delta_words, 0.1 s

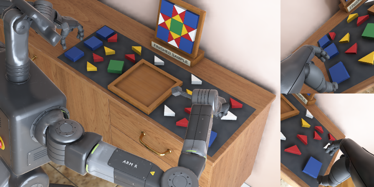R 223 1186 1024, 0 100 0, 51 0 86, 66, tips 15 7 124, 23 88 126, 6 88 125, -10 40 66, -22 39 60. L -281 1212 1465, 0 100 0, -67 0 -74, 66, tips 15 -6 124, 24 -87 126, 6 -87 125, -10 -40 66, -22 -39 60. Camera 1292, 0 72 69, 100 0 0

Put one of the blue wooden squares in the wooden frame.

R right 1 down 24 away 2 close 1t500500500i500499500m500499500r500500500l501500500 L right 1 down 23 away 2 tipaway 0t500500500i500501500m500500500r500500499l501500500
